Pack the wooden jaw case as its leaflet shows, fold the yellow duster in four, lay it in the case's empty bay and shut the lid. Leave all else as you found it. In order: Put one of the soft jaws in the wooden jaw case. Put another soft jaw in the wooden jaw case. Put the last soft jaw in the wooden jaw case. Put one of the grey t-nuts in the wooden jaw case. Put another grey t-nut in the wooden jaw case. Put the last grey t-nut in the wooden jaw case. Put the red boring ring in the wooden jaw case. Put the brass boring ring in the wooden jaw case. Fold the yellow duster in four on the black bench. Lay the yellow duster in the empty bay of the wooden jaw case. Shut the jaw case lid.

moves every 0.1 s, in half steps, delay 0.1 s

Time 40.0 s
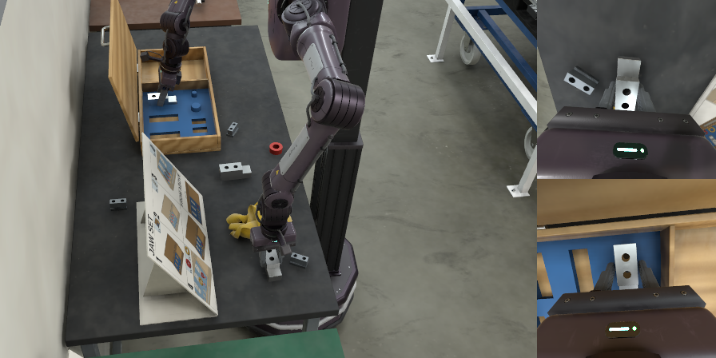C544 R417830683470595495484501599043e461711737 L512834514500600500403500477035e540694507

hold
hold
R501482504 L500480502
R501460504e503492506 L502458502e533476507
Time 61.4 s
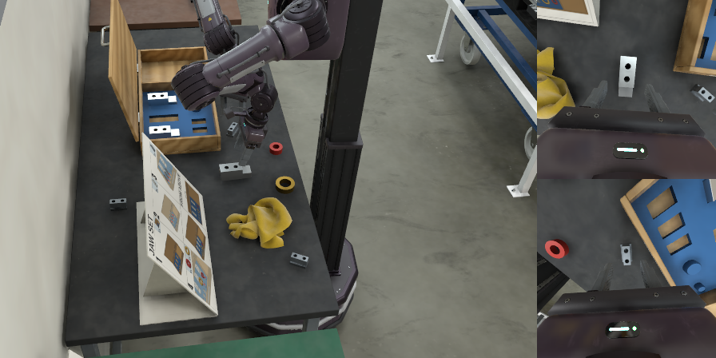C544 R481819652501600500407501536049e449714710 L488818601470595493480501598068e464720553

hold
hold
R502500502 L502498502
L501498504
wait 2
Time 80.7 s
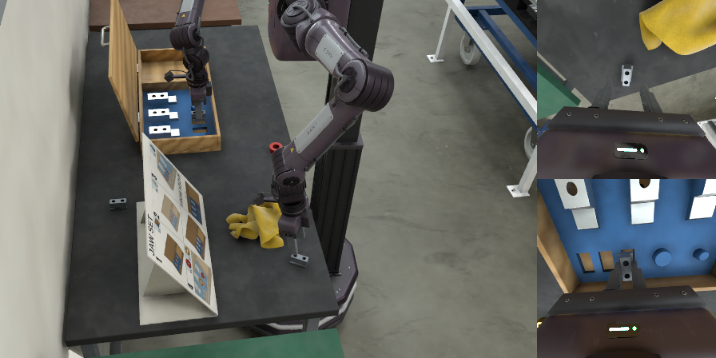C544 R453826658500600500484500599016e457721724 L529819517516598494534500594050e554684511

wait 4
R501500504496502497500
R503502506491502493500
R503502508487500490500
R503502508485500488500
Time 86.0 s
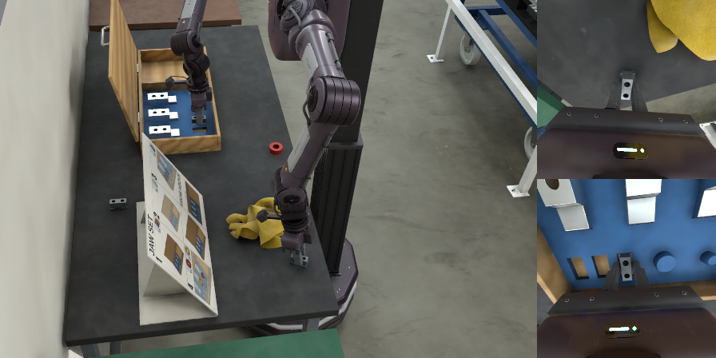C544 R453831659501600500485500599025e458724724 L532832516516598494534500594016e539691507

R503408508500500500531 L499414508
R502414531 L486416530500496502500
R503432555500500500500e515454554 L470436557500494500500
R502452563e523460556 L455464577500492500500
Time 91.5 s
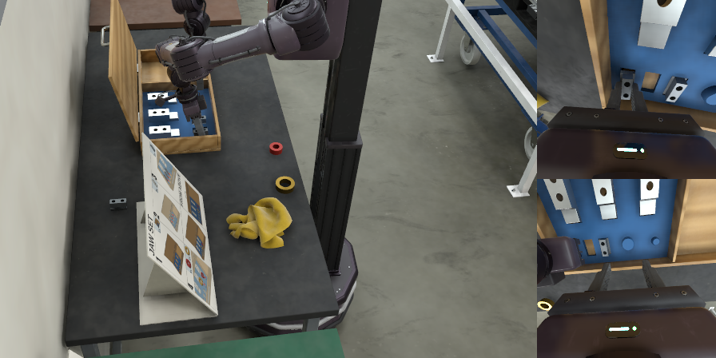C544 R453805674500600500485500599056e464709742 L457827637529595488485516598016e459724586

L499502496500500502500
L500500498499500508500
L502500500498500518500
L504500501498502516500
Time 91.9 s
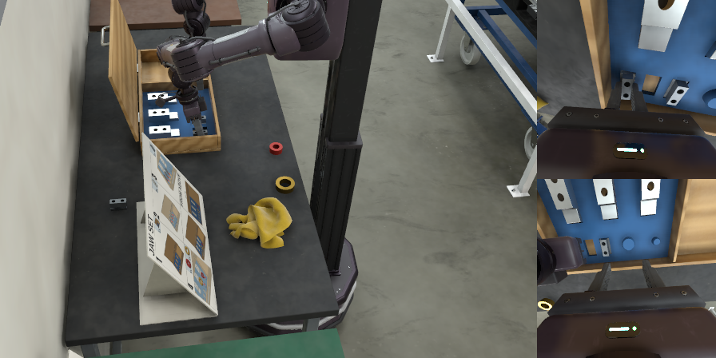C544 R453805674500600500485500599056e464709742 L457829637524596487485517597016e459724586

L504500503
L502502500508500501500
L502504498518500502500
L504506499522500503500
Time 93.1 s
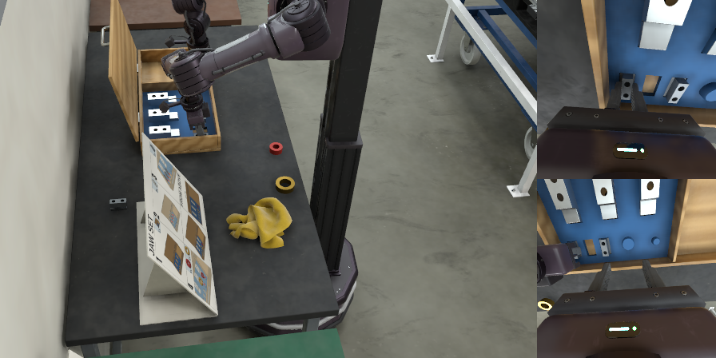C544 R453805674500600500485500599056e464709742 L457831637517598503484500599016e460725573

hold
L502496498
L503484496
L503464496500498502540
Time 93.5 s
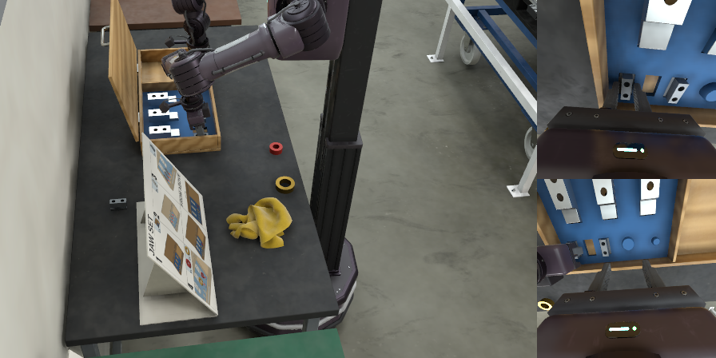C544 R453805674500600500485500599056e464709742 L457831637517598503484500599025e460725573

L497436492500494502540
L492418483497488504540e488456470
L475434458495472509540e494458455
L460464434492454515531
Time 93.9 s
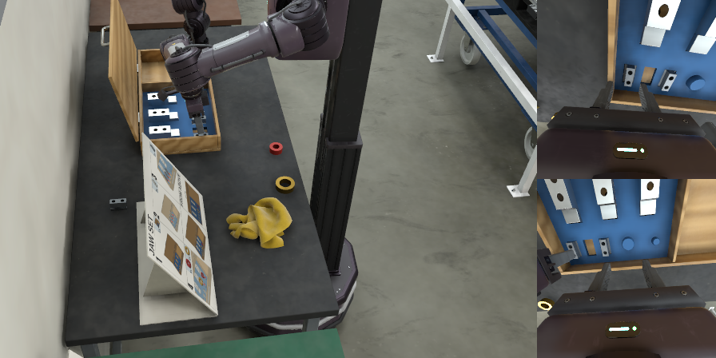C544 R453805674500600500485500599056e464709742 L455817634514599503477501597054e458719568

L452484421489444519500
L444492420489442519500
L432496424489450521500
L419498428485458520500
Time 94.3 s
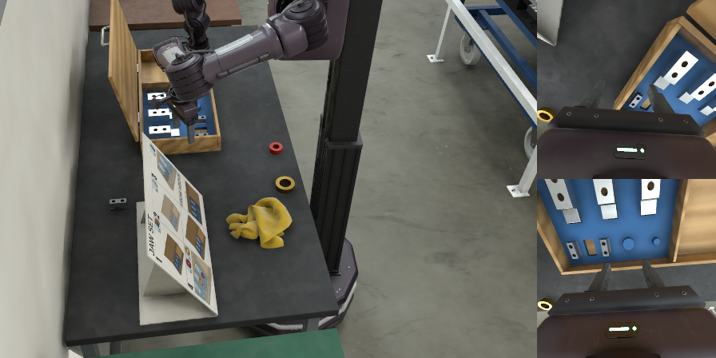C544 R453805674500600500485500599056e464709742 L443813617500600498439502579078e461715555

L412500434486464516500
L412502436486468514500
L421504427489462509500
L433506416493454505500
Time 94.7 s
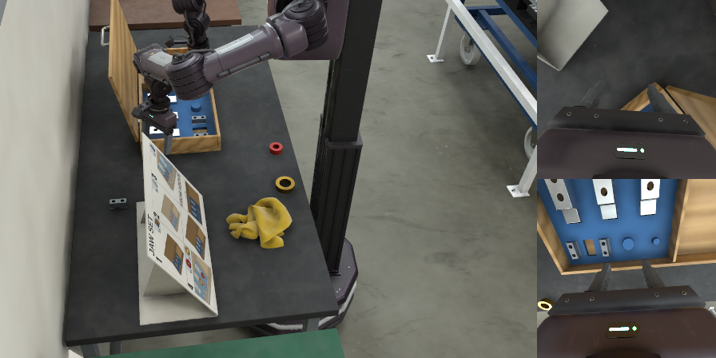C544 R453805674500600500485500599056e464709742 L424814602491599486419501559078e461713553

L444510410498446502500
L452512407502444500500
L454512409502446502500
L455510415502448502500
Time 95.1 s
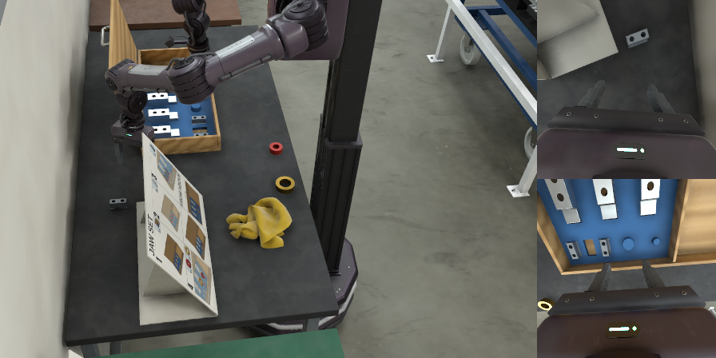C544 R453805674500600500485500599056e464709742 L411817582497598482402501522078e462714551

L465508433502456500500
L473506446500464500500
L483504463500476500500
L491500479500486500500
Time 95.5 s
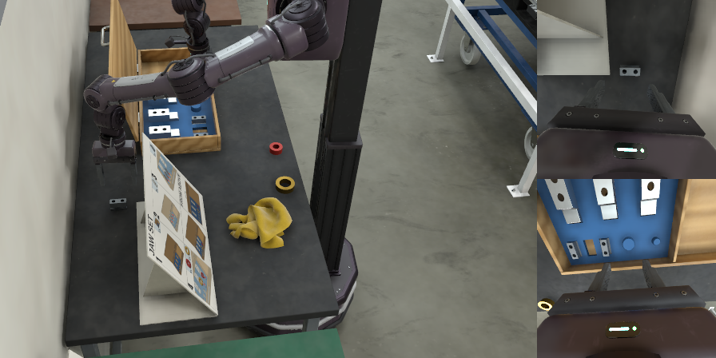C544 R453805674500600500485500599056e464709742 L403819568503598483401501490078e462716553

L497498490
L501498496500498502500
hold
hold
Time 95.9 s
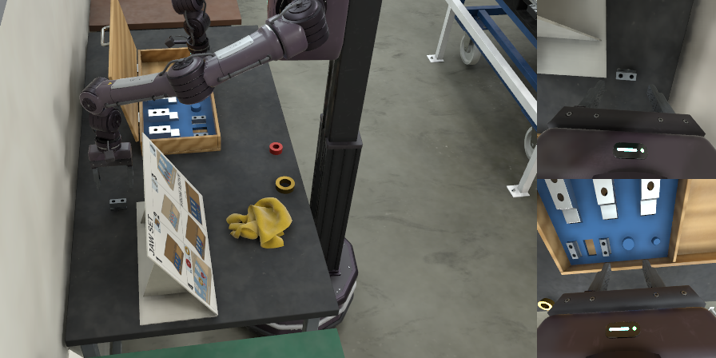C544 R453805674500600500485500599056e464709742 L402819566503598483401501485078e462717555

L504498501
hold
L504498501
L504498503
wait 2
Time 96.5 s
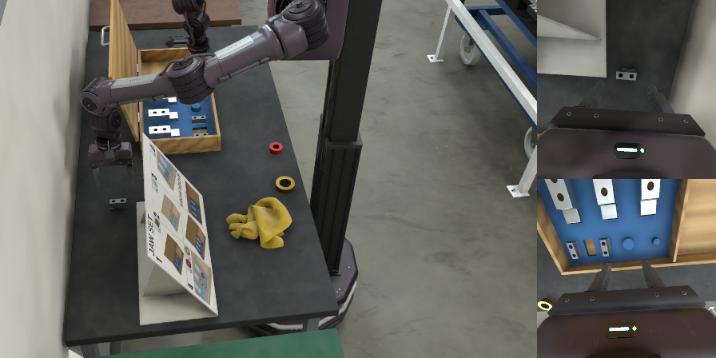C544 R453805674500600500485500599056e464709742 L402819566503598483401501485078e462717555

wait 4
L506510497
L509522493
L510534489500498500500
L508542487
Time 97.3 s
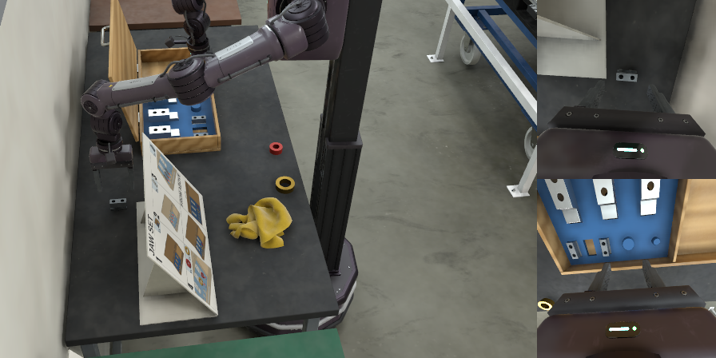C544 R453805674500600500485500599056e464709742 L402822566503598483401501485078e462718555

L508544489
L505538493
L505526495
L505514497
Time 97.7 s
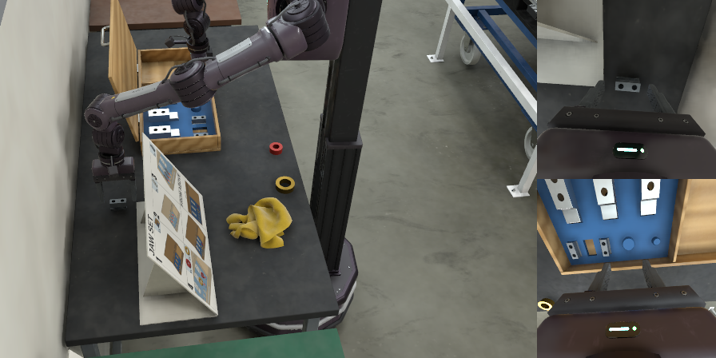C544 R453805674500600500485500599056e464709742 L403831563504598483401501484078e462723561

L504504499
L506500501
hold
L504498499500500500460
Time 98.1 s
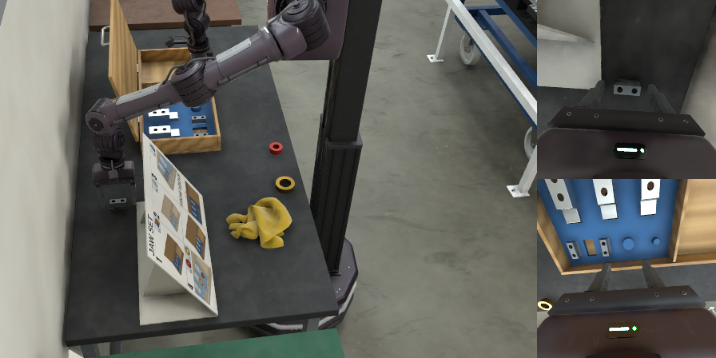C544 R453805674500600500485500599056e464709742 L403834563503598483401501485078e462725563

L504496501500500500460
L506496501500500500460
hold
L504498499500500500460
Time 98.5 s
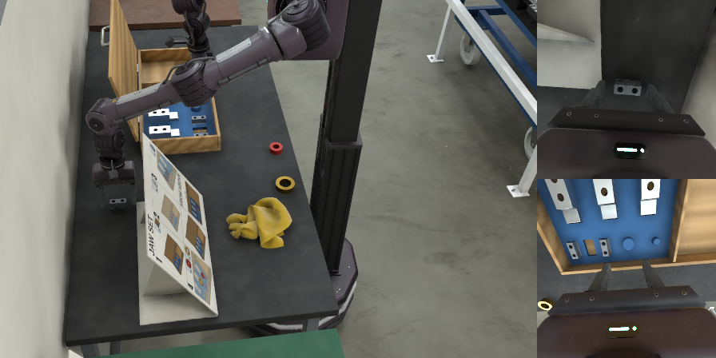C544 R453805674500600500485500599056e464709742 L403834563503598483401501485068e462725563

L504498501500500500460
L506498501500500500490
L506498501500500500490
L506498499500500500490
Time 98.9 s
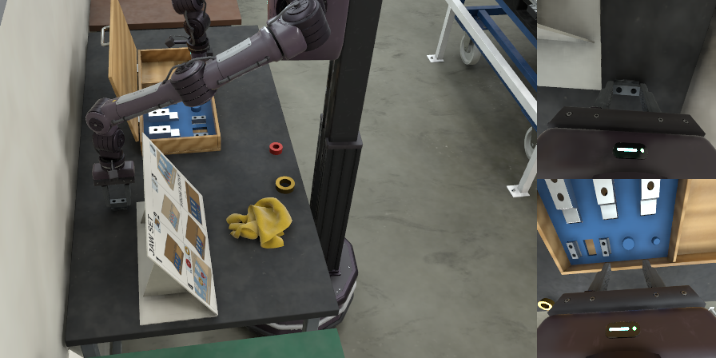C544 R453805674500600500485500599056e464709742 L403834563503598483401501484046e462725563

hold
hold
hold
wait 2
R511498508 L506482499
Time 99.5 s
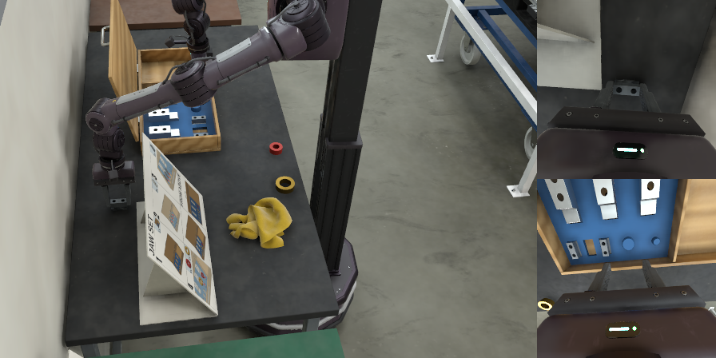C544 R453805674500600500485500599056e464709742 L403834563503598483401501485046e462725563

R520498519 L506460501
R535498537 L507432511500506500500e495456461
R548498551 L513416524500516500500
R549500555 L523430552500534500500
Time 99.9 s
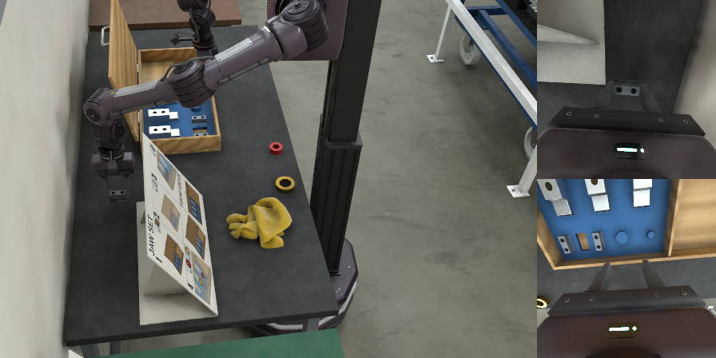C544 R458805680500600500485500599056e468708746 L403824564503598483401501488046e462720556

R547500553 L530458579500552500500
R539500542 L538478592500558500500
R528500532 L546484591500556500500
R519500521 L557488586500552498500
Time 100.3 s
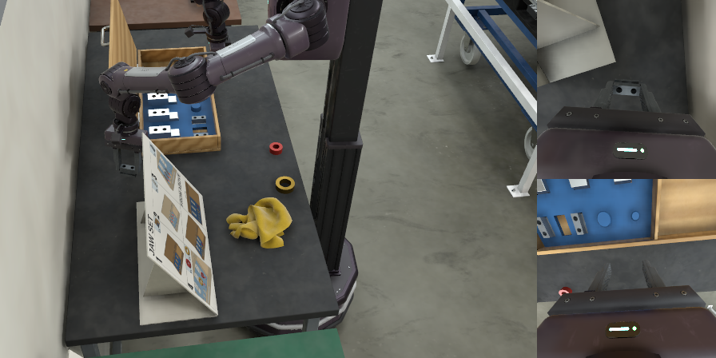C544 R467805690500600500485500599056e480706756 L410815582495598483403500526046e463713550

R513498512 L566490580500544498500
L574490577500536500500
L576492577500528500500
R502500498 L574492579e483494538
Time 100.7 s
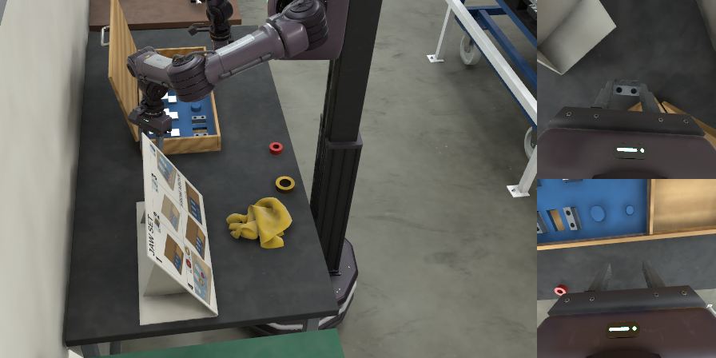C544 R469805693500600500485500599056e485704759 L425813600490598485417501555046e462713551

L570492582500498500500e472478561
L563492585500478500500e469474579
L561494587500462498500e473478593
R502498498 L555494586500450500500e479476598
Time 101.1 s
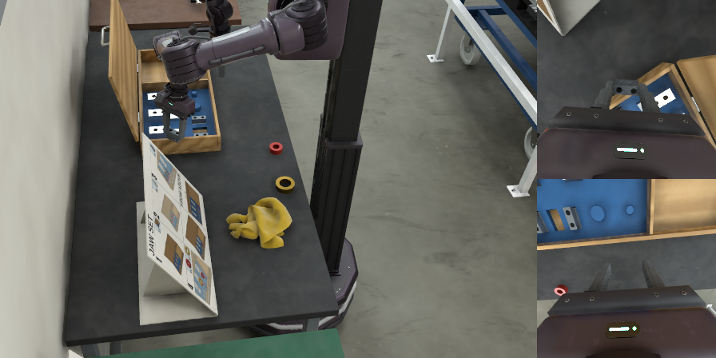C544 R469805693500600500485500599056e484704759 L439812619492598484413501549046e457710563

L551494584500442500500e489486595
L548494577502442500500e497492584
L543498572502446500500e505514567
L538508562500452500500e513538554
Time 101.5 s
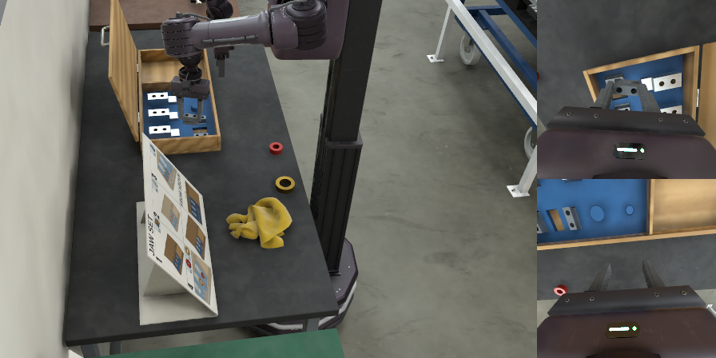C544 R469805693500600500485500599056e484705759 L450811637499598482400500509046e454706584

L531520551500460500500e516538547
L518536531500478500500
L509546511502492500500
L504540501
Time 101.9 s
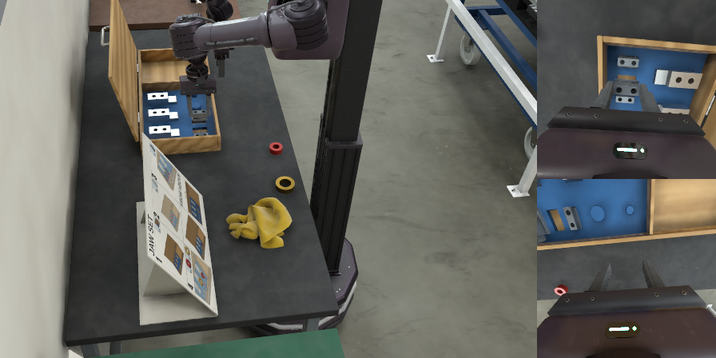C544 R469805693500600500485500599056e484705759 L455818647504598482401501485046e457714594

L502532498
L502520498500500500500
L502510498
L502504498
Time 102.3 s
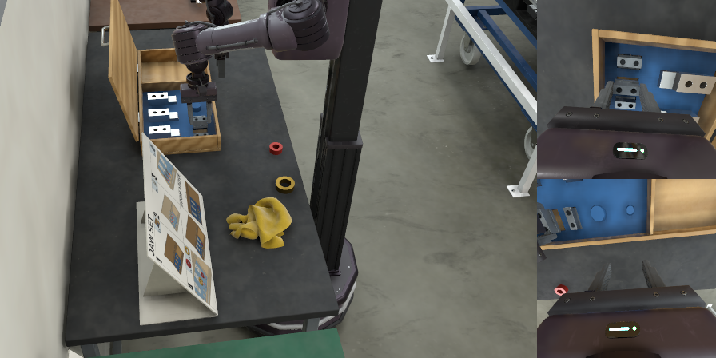C544 R469805693500600500485500599056e484705759 L455824647504598483401501484046e459718596

hold
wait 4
L503498496
hold
L503498496
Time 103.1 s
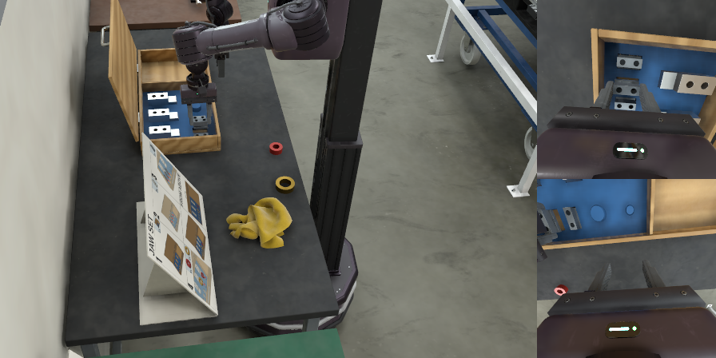C544 R469805693500600500485500599056e484705759 L455825647504598483401501484046e459719596

hold
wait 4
L500500498506500499500
L498502498515500496500
L498504498521498495500
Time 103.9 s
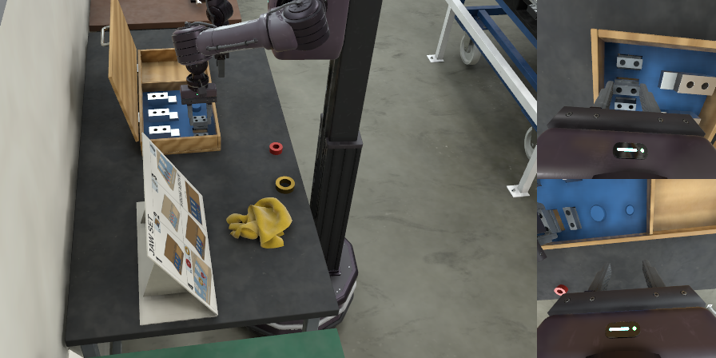C544 R469805693500600500485500599056e484705759 L455825647504599485401502484046e459719594

L500506498523498495500
L502508498519500494500
L502508498
L502506498
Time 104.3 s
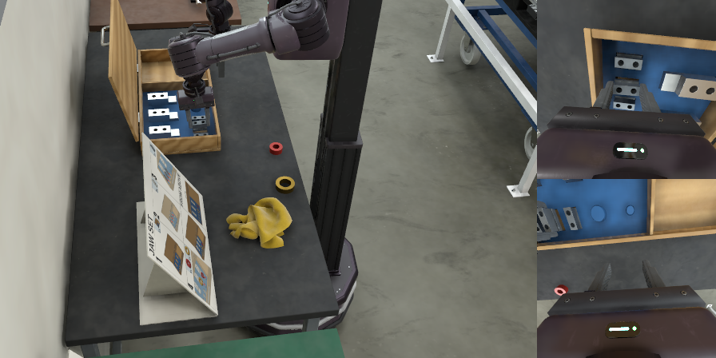C544 R469805693500600500485500599056e484705759 L455827647508600500402508484046e458720584

L500504500
L498500498499500504500
L501500496500498512500
L503500496500498518500
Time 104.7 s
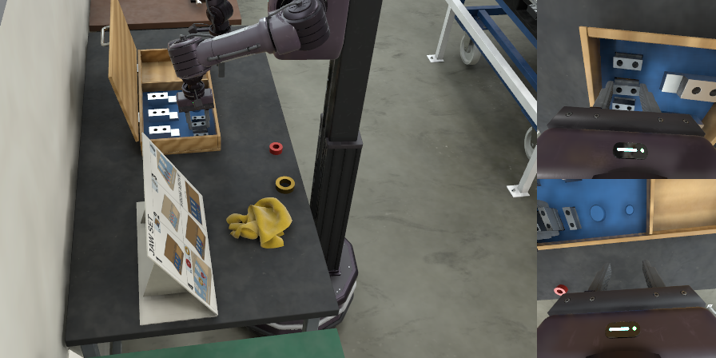C544 R469805693500600500485500599056e484705759 L454828647508600500402508484046e458721584

L503500494
L503500494495500503500
L503502496488500498500
L502504498482500498500
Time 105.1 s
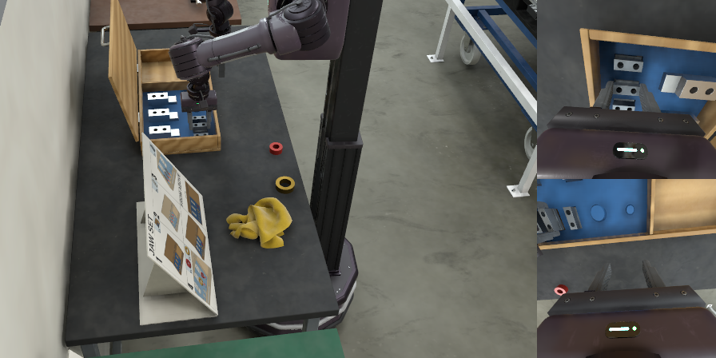C544 R469805693500600500485500599056e484705759 L455829646500600499401499484046e458721584

L502508500482500498500
L502508500486500498500
L502506500490500499500
L502504500492500499500
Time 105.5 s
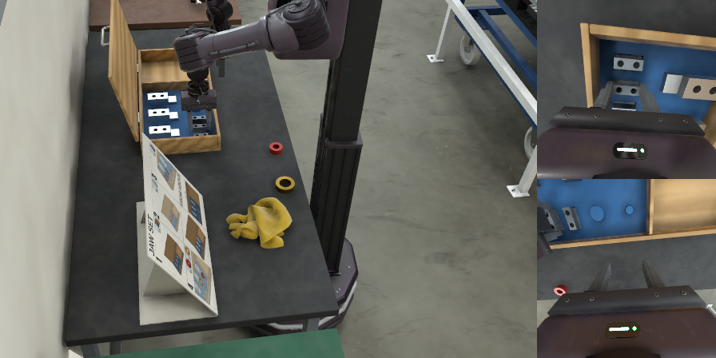C544 R469805693500600500485500599056e484705759 L455831647502599486401500484046e460723594

hold
L502500498500500502500
L502500498
hold
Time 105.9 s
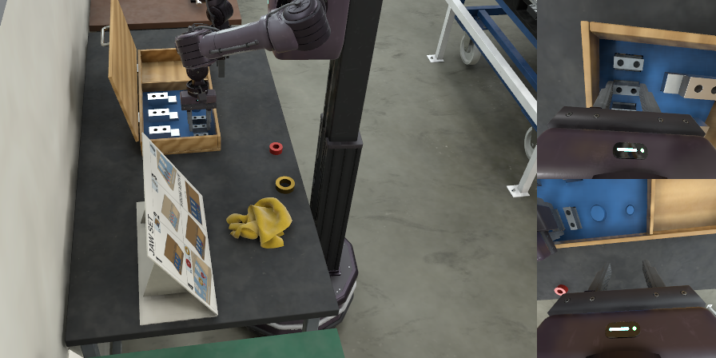C544 R469805693500600500485500599056e484705759 L455831647502598483401500484046e461723597

L502498498
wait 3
L502498498500500500510
L502498498500500500508
hold
hold
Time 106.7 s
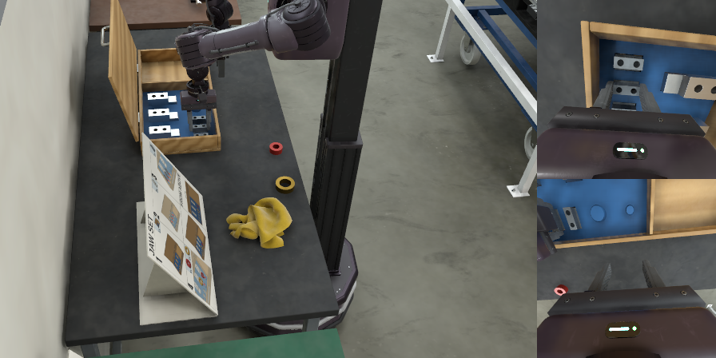C544 R469805693500600500485500599056e484705759 L455831647502598483401500484046e461723597

hold
hold
R503500496500500500518 L502496498
R497500492500500502500 L502484498
